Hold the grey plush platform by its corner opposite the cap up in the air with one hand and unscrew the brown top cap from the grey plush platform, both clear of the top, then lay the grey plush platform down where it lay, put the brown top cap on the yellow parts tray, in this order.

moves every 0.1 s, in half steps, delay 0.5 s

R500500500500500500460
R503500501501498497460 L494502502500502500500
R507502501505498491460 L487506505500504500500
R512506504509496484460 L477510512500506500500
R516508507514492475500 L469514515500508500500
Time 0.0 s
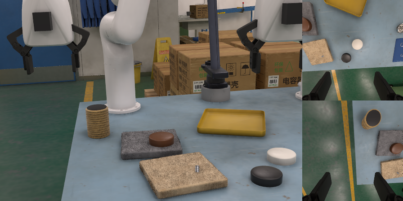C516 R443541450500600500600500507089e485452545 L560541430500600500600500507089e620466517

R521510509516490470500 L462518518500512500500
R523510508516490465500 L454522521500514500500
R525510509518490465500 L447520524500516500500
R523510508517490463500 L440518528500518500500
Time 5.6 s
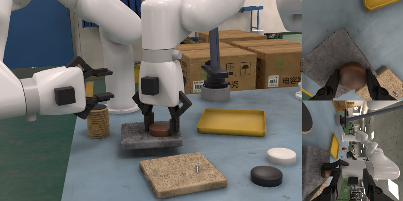C516 R471551459587500549500400500047e418487510 L502576458500600500585500448059e592491509

L552440505
L544452502
L531470503
L516484502
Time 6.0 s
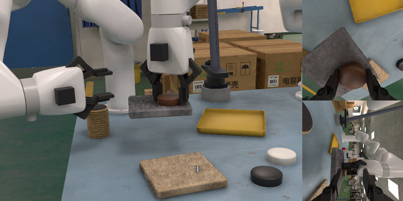C516 R471551459587500549500400500047e418487510 L508558458500600500586500448059e598481512

hold
hold
L500500500
hold
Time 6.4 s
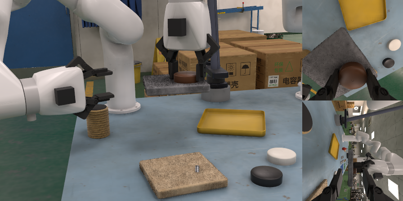C516 R471551459587500549500400500047e418487510 L518547459500600500586500448059e606472517

R500500500500500500490
R509500505
R520500511
R539498521
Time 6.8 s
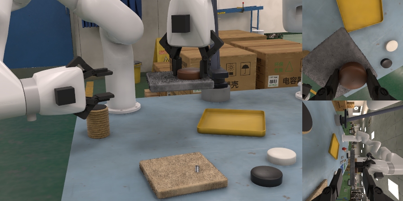C516 R471551459587500549500400500047e418487510 L519546459500600500586500448059e607470517

R553498530
R562500535e514472514
R562502537500498500500e514474514
R559500534e515474511
R556498531e518474508
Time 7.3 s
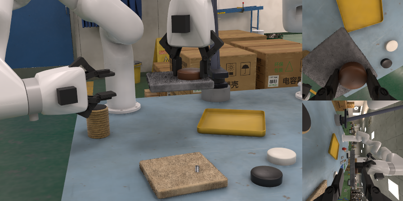C516 R472551460587500549500400500037e418486511 L519546459500600500586500448059e607470517

R544500528e515478509
R540500525500502500492e514482507
R539500521e514482507
R533500519e510486504
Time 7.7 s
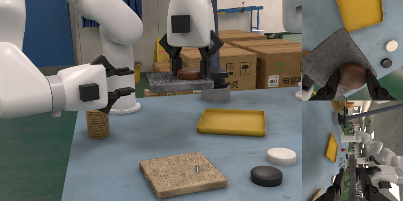C516 R484551467587499550500400499037e421481513 L519546459500600500586500448059e607470517

R522500513
hold
hold
R500498500500500500471
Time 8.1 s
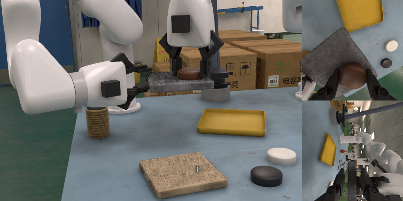C516 R494551473586499550500400500037e424477514 L519546459500600500586500448059e607470517

hold
R500500500
hold
hold
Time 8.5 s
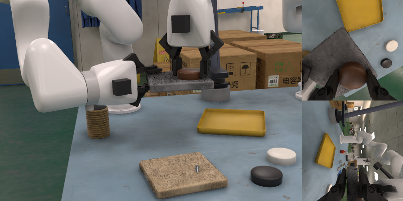C516 R499551475587499550500400500029e426475515 L519546459500600500586500448059e607470517

hold
hold
hold
L500498500500486500500
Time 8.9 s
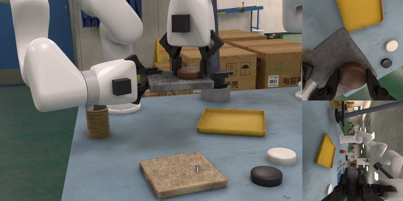C516 R499551475587500550500400500019e426475515 L519545459500600500586500448059e607470517

L500498500500468500500
L500498500500442500500
L500498500500422500500
L500498500500402500500
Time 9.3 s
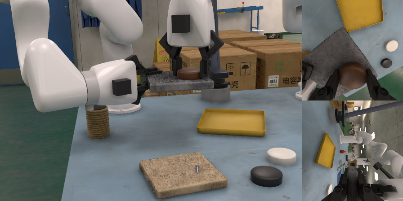C516 R499551475587500550500400500018e426475515 L519546459500600500586500448059e607470517

R500498500497500499500 L500498500498388501500
L500498500498382501500
L502498499500382500500
L502500499501382502500
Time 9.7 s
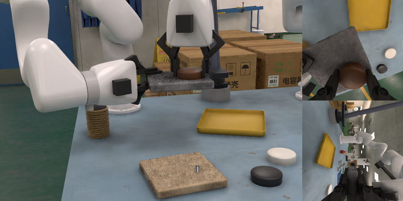C516 R499551475586499550500400500018e426475514 L519546459500600500596500473059e607470518

L502500499501382502500
L502500499500382500500
L502500499500380500500
L502500499500380500500
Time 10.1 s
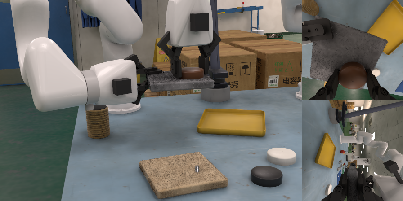C516 R499551475586500550500400500018e426475515 L519545459500600500588500548059e605469521

L502500499500382500500
L500500500500382500500e485498517
L500500500500382500500
L501500502500382500500
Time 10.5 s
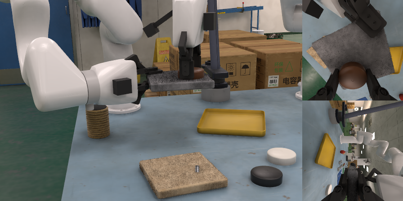C516 R499551475586500551500400500018e426475515 L519545459500600500524500597059e603468523

L501500502500382500500
L501500502500380500500
L500500500501382502500
L498500501501384502500
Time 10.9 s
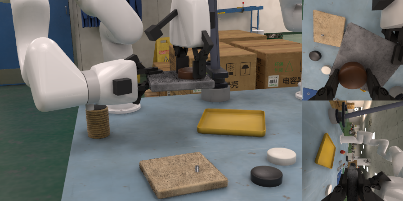C516 R499551475586500551500400500018e426475515 L519545459500600500443500582059e601468526

L498498501500382500500
L499498503502382499500
L499500503500382500500
L498500501501382502500
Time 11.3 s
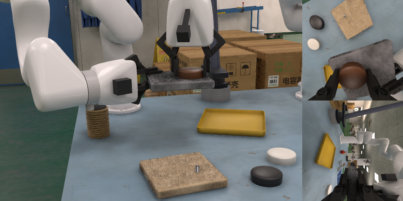C516 R499551475586500551500400500018e426475514 L519545459500600500401500514059e599468529

L498500501501380502500
L498500501500382500500
L498498501500382500500
L498500501500382500500
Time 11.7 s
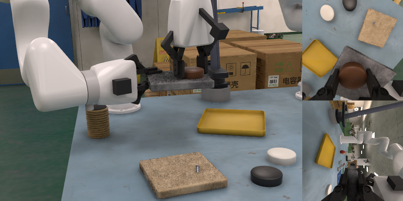C516 R499551475586500551500400500018e426475515 L519545459500600500423500436059e597468530

L500500500500388500500
L500500500500430500500
L500500500500472500500
hold
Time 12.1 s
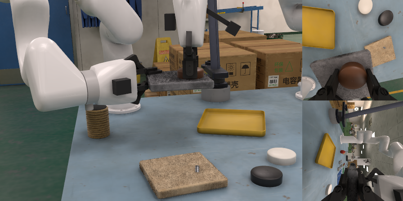C516 R499551475586500550500400500018e426475515 L519545459500600500495500400059e595468533

hold
L500502500500498500511
hold
L500500500500500500500
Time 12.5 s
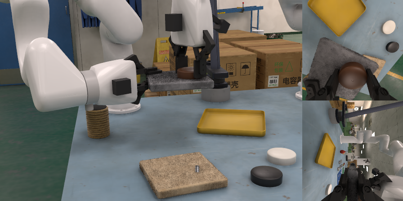C516 R499551475587500550500400500018e426475515 L519545459500600500555500416059e593468534

L500500500
hold
hold
L500500500500508500500
L500500500500546500500
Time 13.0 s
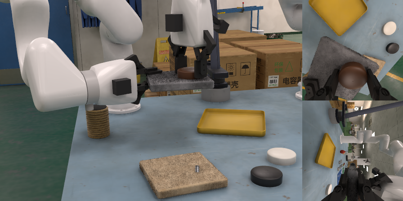C516 R499551475586500550500400500018e426475515 L519545459500600500556500417064e593468534

L500500500500588500500
L502500499500612500500e506498493
L500500500500618500500
L500500500500616500500
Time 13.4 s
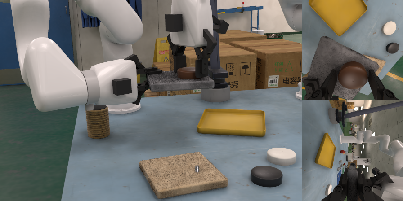C516 R499551475586500550500400500018e426475515 L519545459500600500555500417070e593468534

L500500500500616500500
L500500500500618500500
L500500500500620500500
L502500499500618500500
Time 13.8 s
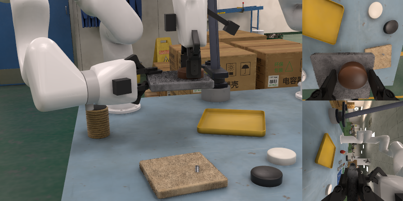C516 R499551475586500550500400500018e426475515 L519545459500600500498500400070e594468533

L500500500500618500500
L498500501500616500500
L500500500500616500500
L501500497500618500500
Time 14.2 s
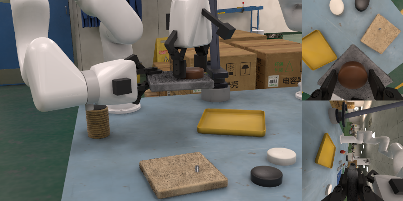C516 R499551475586500550500400500018e426475515 L519545459500600500425500434070e596468531

L500500500500618500500
L498500501500616500500
L500500500500616500500
L502502499500618500500
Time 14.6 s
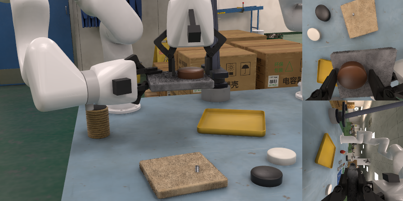C516 R499551475586500550500400500018e426475515 L519545459500600500401500510070e598468529

L500502500502616499500
L500500500500618500500
L500500500500618500500
L502498499500618500500
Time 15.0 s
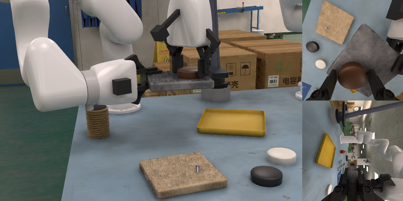C516 R499551475586500550500400500018e426475515 L519545459500600499440500580070e600468526

L500500500500618500500e503502492
L500500500500618500500
L498500501500618500500
L500502500500616500500
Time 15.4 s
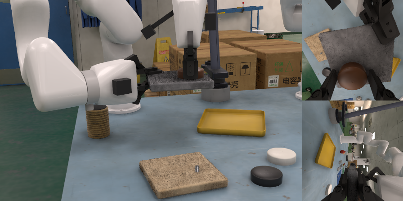C516 R499551475586500550500400500018e426475515 L519546459500600500519500598070e602468524

L500500500500618500500
L500498500500616500500
L500500500499610498474
L500502500500580500500
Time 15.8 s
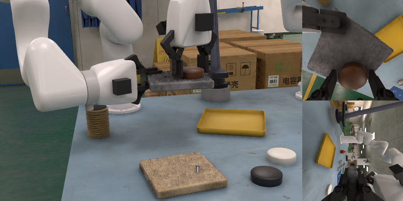C516 R499551475586500550500400500018e426475515 L519545459500600500585500552070e604468522

L500500500500534500500
L502502499502468499500
L500500500500414500500
L500498500500384500500
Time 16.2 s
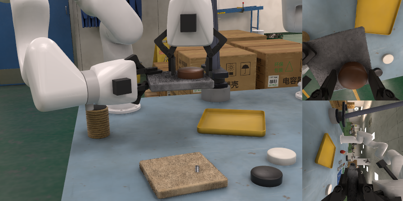C516 R499551475586500550500400500018e426475515 L519545459500600500596500474070e606469519

L500498500500380500500
L500498500500380500500
L500498500500380500500
L500500500500382500500
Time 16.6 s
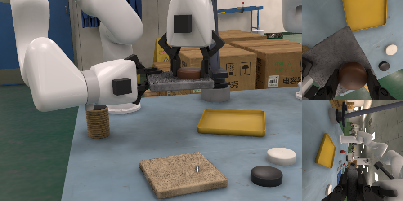C516 R499551475586500550500400500018e426475515 L519546459500600500594500465060e607470518

L500500500500380500500
L500500500500380500500
L500498500500380500500
L500498500500382500500
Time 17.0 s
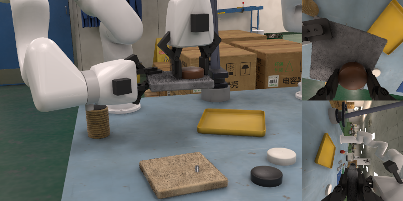C516 R499551475586500550499400500018e426475515 L519545459500600500588500547059e605469521

L500498500500380500500
L500500500500382500500
L500500500500382500500
L500500500500382500500
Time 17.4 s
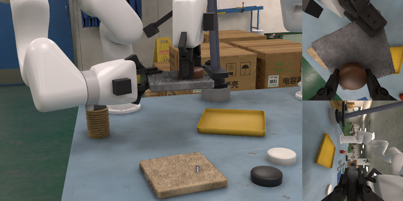C516 R499551475586500550499400500018e426475515 L519546459500600500525500597059e603468523

L501498502500382500500
L500498500500382500500
L500498500500380500500
L500498500500380500500
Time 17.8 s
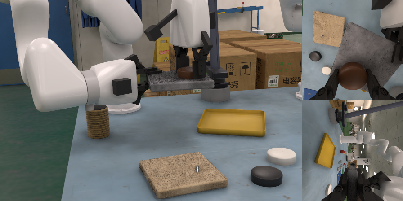C516 R499551475586500550499400500018e426475515 L519545459500600500445500583059e601468526

L500498500501382502500
L500500500501382502500e484502515
L500500500500380500500
L498498501500380500500
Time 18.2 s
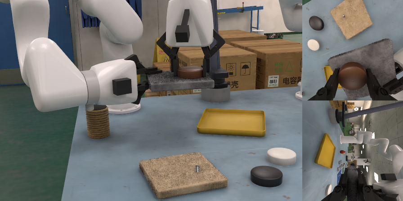C516 R499551475586500550499400500018e426475515 L519545459500600500401500515059e599468528

L500498500500382500500
L500500500500382500500
L500500500500382500500
L500500500500382500500
